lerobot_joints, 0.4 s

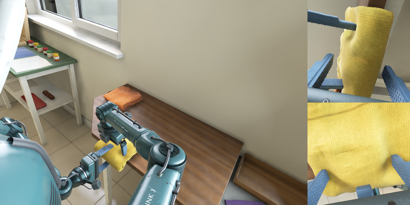R joints 78 -11 -96 69 71 -81 82, 444 140 22, 17 0 -99, 1 -100 0, 108. L joints 29 40 -94 113 -60 -84 16, 413 136 -6, 100 1 -7, -7 1 -100, 84. Torso joints 354. Base. Camera 97 -248 614, 70 44 -56, 60 -79 12
{"right_j1.pos": 78.4, "right_j2.pos": -10.8, "right_j3.pos": -95.6, "right_j4.pos": 69.2, "right_j5.pos": 71.0, "right_j6.pos": -81.3, "right_j7.pos": 81.5, "right_grip.pos": 98, "left_j1.pos": 28.8, "left_j2.pos": 40.4, "left_j3.pos": -93.5, "left_j4.pos": 113.2, "left_j5.pos": -59.9, "left_j6.pos": -84.1, "left_j7.pos": 15.9, "left_grip.pos": 76, "t1.pos": 354.5, "forward.pos": 0.0, "left.pos": 0.0, "turn_left.pos": 0.0}

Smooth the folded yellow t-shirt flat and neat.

{"right_j1.pos": 78.1, "right_j2.pos": -10.7, "right_j3.pos": -95.7, "right_j4.pos": 69.0, "right_j5.pos": 71.0, "right_j6.pos": -81.1, "right_j7.pos": 81.4, "right_grip.pos": 98, "left_j1.pos": 29.0, "left_j2.pos": 40.4, "left_j3.pos": -93.2, "left_j4.pos": 112.8, "left_j5.pos": -59.5, "left_j6.pos": -83.5, "left_j7.pos": 16.1, "left_grip.pos": 76, "t1.pos": 354.3, "forward.pos": 0.2, "left.pos": 0.0, "turn_left.pos": 0.0}
